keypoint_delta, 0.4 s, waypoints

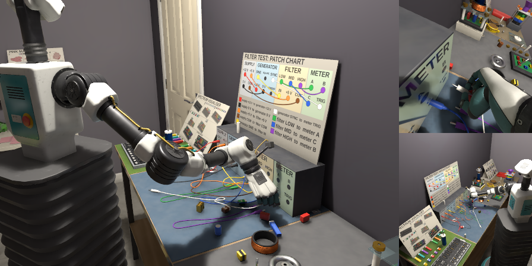R 231 583 933, 22 94 24, 39 14 -91, 0, tips 18 37 105, 18 57 107, 6 45 63, -10 43 56, -22 42 51. Base. Camera 637, -1 32 95, 100 3 0

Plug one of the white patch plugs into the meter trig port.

R521519494498498508498499509t501518489i503483489m500500501r500500500l500500500 B500500500
